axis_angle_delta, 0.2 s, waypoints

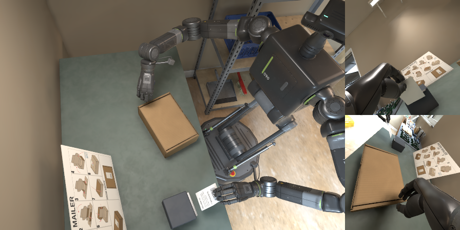R 531 -263 941, -2 -3 -100, 51 86 -4, 14, tips 15 32 124, 21 61 125, 4 62 125, -13 62 122, -28 64 109. L 473 276 942, 83 -24 -50, -48 14 -86, 0, tips 15 -46 122, 20 -56 125, 4 -57 125, -12 -50 120, -28 -55 109. Base. Camera 802 310 1960, -28 -37 -88, -89 45 9

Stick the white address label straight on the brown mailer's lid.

right position: 0.0 0.0 0.0; rotation: 0.68 0.71 -0.17 0.1; gripper: 1.5; thumb: 0.0 0.0 0.0; index: 0.0 0.0 0.0; middle: 0.0 0.0 0.0; ring: 0.0 0.0 0.0; little: 0.0 0.0 0.0
left position: -1.4 0.1 3.6; rotation: -0.45 -0.33 -0.83 0.2; thumb: 0.1 -1.2 -0.5; index: 0.0 1.1 -0.5; middle: 0.0 0.5 -0.3; ring: -0.1 0.0 0.0
base: 0.0 0.0 0.0
